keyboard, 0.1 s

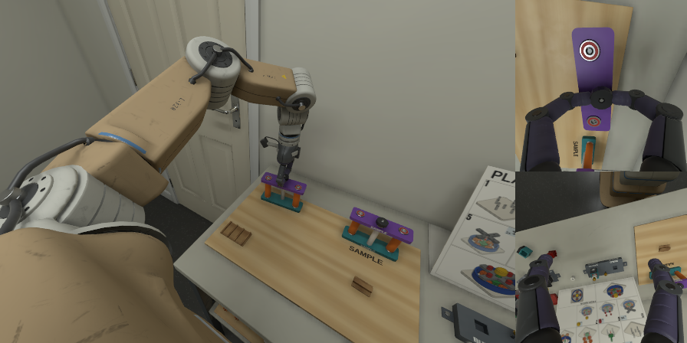R 388 241 -50, 0 100 0, -67 0 75, 126, tips 0 -74 146, 0 74 147. L 87 443 506, 0 100 1, 42 -1 91, 19, tips 0 19 128, 0 -17 128. Base. Head 48 39. Camera 549, 0 63 78, 100 0 0

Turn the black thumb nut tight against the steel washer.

L> a1 e13 x15
